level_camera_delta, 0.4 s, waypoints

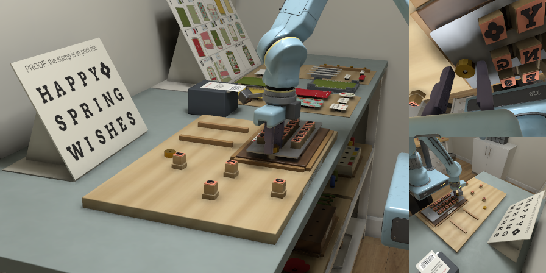R 161 406 1215, 0 100 -1, 52 0 86, 34. Camera 1287, 1 31 95, 100 -2 0

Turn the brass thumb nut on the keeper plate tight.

R498500501500484500500
